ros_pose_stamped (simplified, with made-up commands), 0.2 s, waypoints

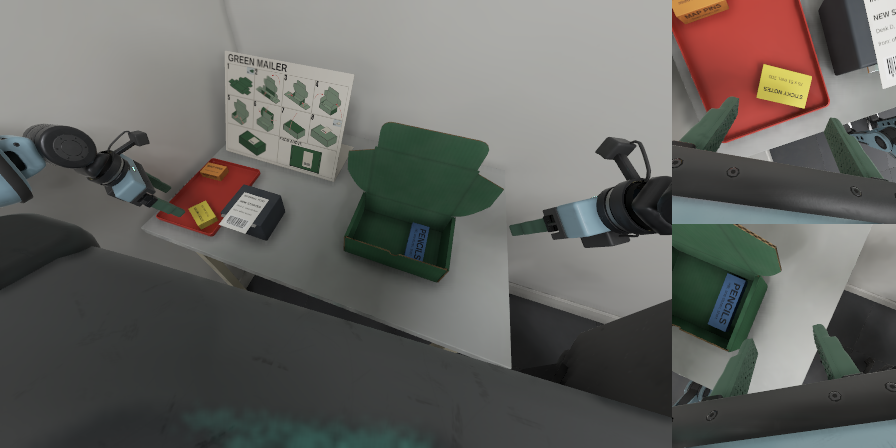R 492 -259 202, 38 21 -90, 50 -87 1, 60. L 416 522 110, 30 -21 -93, -57 -82 0, 92. Base. Head 16 55. Camera 151 20 563, 55 16 -82, 28 -96 0
right_pose: {position: {x: 0.4918, y: -0.2593, z: 0.2019}, orientation: {x: -0.941, y: -0.254, z: -0.217, w: 0.053}}
right_gripper: {position: 0.0601}
left_pose: {position: {x: 0.4159, y: 0.5221, z: 0.1097}, orientation: {x: 0.938, y: -0.291, z: 0.179, w: 0.056}}
left_gripper: {position: 0.0921}
base: {forward: 0.0000, left: 0.0000, turn_left: 0.000}
head: {pan: 0.280, tilt: 0.959}

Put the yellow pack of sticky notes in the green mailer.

right_pose: {position: {x: 0.4916, y: -0.2592, z: 0.2021}, orientation: {x: -0.941, y: -0.254, z: -0.217, w: 0.053}}
left_pose: {position: {x: 0.4259, y: 0.5162, z: 0.0812}, orientation: {x: 0.937, y: -0.295, z: 0.179, w: 0.057}}
base: {forward: 0.0000, left: -0.0001, turn_left: -0.001}
